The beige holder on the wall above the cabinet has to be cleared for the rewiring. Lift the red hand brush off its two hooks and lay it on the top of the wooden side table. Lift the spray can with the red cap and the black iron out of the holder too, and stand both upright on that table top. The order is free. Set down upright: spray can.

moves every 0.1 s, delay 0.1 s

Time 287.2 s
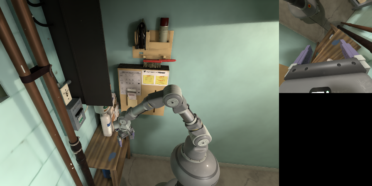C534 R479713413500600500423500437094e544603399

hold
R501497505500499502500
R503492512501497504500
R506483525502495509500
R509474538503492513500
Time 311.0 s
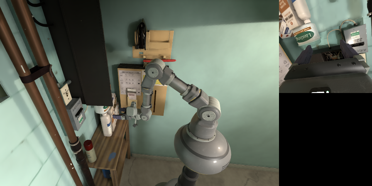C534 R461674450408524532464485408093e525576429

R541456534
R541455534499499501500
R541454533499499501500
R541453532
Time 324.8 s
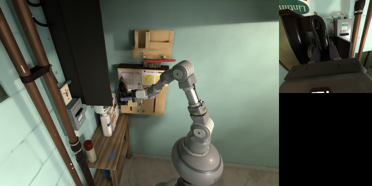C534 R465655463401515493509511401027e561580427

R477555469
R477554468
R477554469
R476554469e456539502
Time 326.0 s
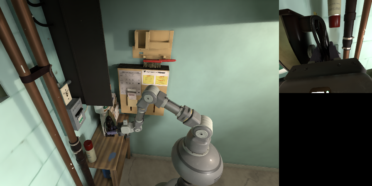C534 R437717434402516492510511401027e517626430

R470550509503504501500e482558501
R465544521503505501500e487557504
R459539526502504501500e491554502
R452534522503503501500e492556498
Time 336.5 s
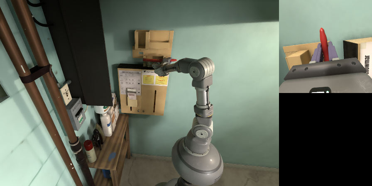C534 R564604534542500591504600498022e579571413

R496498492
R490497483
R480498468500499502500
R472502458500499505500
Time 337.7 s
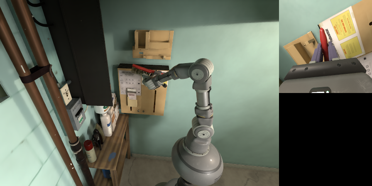C534 R539625507533514593468595497022e575571408

R466559474494500522500
R467559474493501522500
R468561475492502522500
R470562476492503521500
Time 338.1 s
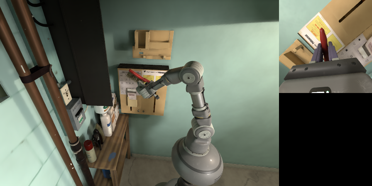C534 R526647497528530591443581491022e562575408

R471563477491504521500
R472564478490504520500
R473565479489505520500
R473566480488505520500
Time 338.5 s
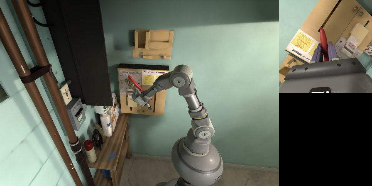C534 R518666491524543587427567487022e553580408

R474566480487506519500e469522505
R475566481486506519500
R475566481486506518500
R475566480485506518500
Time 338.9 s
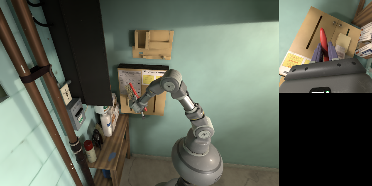C534 R508692483518562576412544485022e539589411

R474565479484507517500
R472563476483507517500
R470561474483507516500e477528516
R468559472482507515500e478530517
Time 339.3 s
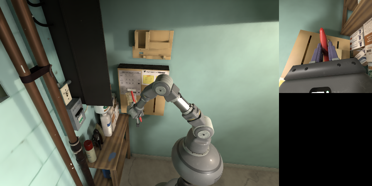C534 R499715476511578561404524487022e531599417

R466557469482507513500
R463554466481507512500
R461550463480507511500
R459546460479506510500
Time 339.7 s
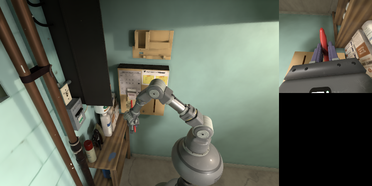C534 R487735465504591541401507492022e524610426

R457541458478506508500
R455537455478505507500e493541534
R453532453478505506500e493545531
R452528450477504504500e494550529
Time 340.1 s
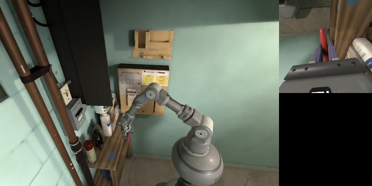C534 R473750450498599516400498500022e522624438

R452522449477503503500e496557531
R452518448477503502500e497563528
R452516449478502501500e496571520
R455518452479502500500e493572505
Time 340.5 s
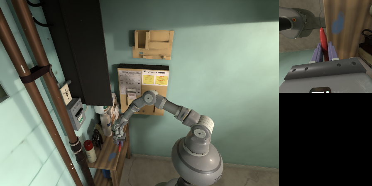C534 R457758433497599489400497505022e520645447

R464527463483501500500
R476535474489501500500
R488538486495500501500
R495534494499500501500e499539490
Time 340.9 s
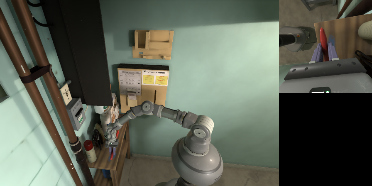C534 R445768420498595469400500507022e517668444

R499526499e501529495
R500519501
R500511501
hold
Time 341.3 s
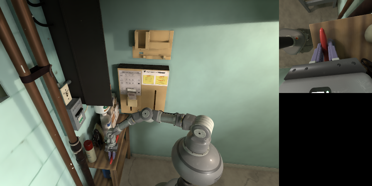C534 R444776419497595468400499507022e518676442

hold
hold
R501500501500500500528
hold
hold
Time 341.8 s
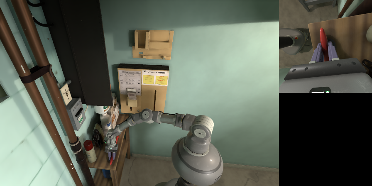C534 R444778419497595469400499507022e518677442

R500500500
hold
hold
R500499500
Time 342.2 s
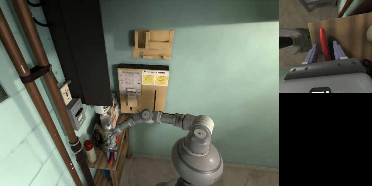C534 R444778419497595469400499507050e518677442

R501493502
R501484505
R503470508
R507459509500500500540
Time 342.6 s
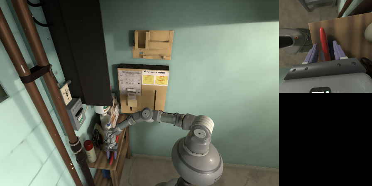C534 R444775420497595469400499507050e518675443

R514450506500500500540
R522446501500500500540
R529446495500499499540e518439523
R534448490500499499540e520439519
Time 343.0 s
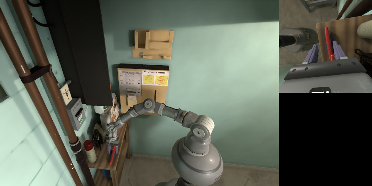C534 R449759422496595470400498507052e522660451

R535452488499500499532e520443514
R534456488499500499500
R527465490
R519474492
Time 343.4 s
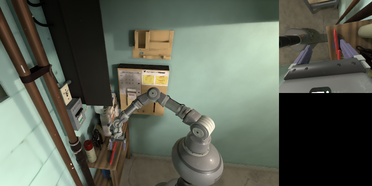C534 R460743419496595470400498507094e528640457

R511486495
hold
hold
hold
